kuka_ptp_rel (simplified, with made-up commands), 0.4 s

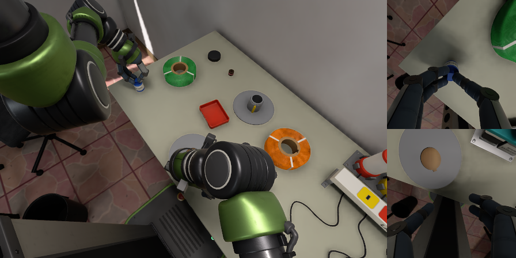R joints -60 -22 109 35 -65 117, 169 46 107, 0 0 -100, 41 -91 0, 62, tips 0 -40 146, 12 39 147, -12 39 147. L joints 67 -7 88 36 -99 64, 255 464 56, 0 0 -100, 65 -76 0, 5, tips 0 10 145, 12 -12 146, -12 -13 146. Torso joints 825. Base. Camera 109 -34 588, 29 35 -89, 77 -64 -1

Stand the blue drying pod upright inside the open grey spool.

R: GRIP(62.4)
L: PTP_REL {A1 -0.91, A2 -0.85, A3 4.14, A4 0.58, A5 -2.11, A6 2.70}
L: GRIP(0.0)
L: SET_middle({middle_x 0.0, middle_y 1.4, middle_z 0.3})
